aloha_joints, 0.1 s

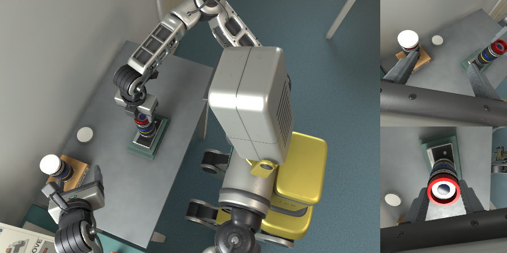R joints 126 22 -113 100 -58 79 161, 406 -60 891, 0 0 -100, -100 6 0, 50. L joints 83 67 -55 113 -76 65 -5, 469 188 989, 49 -62 -61, -79 -62 0, 85. Torso joints 232. Base. Camera 140 264 1737, 12 -36 -92, -96 -29 -1
[1.453, 1.177, -0.962, 1.972, -1.331, 1.135, -0.086, 0.78, 2.203, 0.387, -1.964, 1.744, -1.010, 1.372, 2.818, 0.46, 0.232, 0.000, 0.000, 0.000]

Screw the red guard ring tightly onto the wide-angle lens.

[1.453, 1.177, -0.962, 1.973, -1.332, 1.134, -0.086, 0.78, 2.203, 0.387, -1.964, 1.743, -1.009, 1.372, 2.817, 0.56, 0.232, 0.000, 0.000, 0.000]
